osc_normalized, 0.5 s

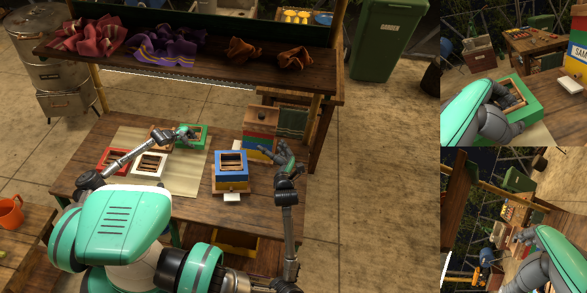R 524 -293 397, 63 77 10, 75 -56 -36, 96, tips 15 -12 123, 21 106 124, 4 106 125, -13 107 122, -28 104 102. L 724 94 90, 20 -46 -86, -98 -11 -17, 19, tips 16 -27 124, 21 -63 125, 4 -59 126, -12 -55 122, -27 -57 109. Base. Camera -303 -376 1264, 65 21 -73, 31 -95 0

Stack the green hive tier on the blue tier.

[0.000, 0.000, 0.000, 0.000, 0.000, 0.000, -1.00, 0.000, 0.000, 0.000, 0.000, 0.000, 0.000, 0.000, 0.000, 0.000, 0.000, 0.000, 0.000, 0.000, 0.000, 0.000, -0.046, -0.067, 0.295, 0.007, -0.004, 0.014, 0.90, 0.000, 0.000, 0.000, 0.000, 0.000, 0.000, 0.000, 0.000, 0.000, 0.000, 0.000, 0.000, 0.000, 0.000, 0.000, 0.000, 0.000, 0.000]
